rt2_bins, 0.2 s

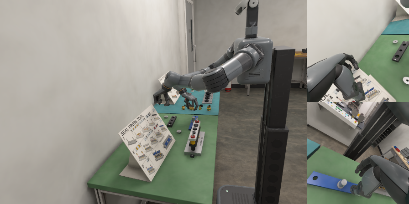R 419 -141 137, 0 0 -100, -94 34 0, 38, tips 17 20 123, 26 74 125, 6 74 125, -13 40 67. L 580 140 264, 0 1 -100, -92 39 0, 23, tips 17 -19 108, 26 -74 109, 6 -44 75, -13 -41 67. Base. Camera 262 1330 721, 28 -90 -33, -96 -27 -10

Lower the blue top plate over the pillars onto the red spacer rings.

0 128 129 110 129 127 151 154 128 128 128 128 128 128 128 128 128 128 128 128 128 128 128 128 128 128 193 128 128 128 128 128 128 128 128 128 128 128 128 128 128 128
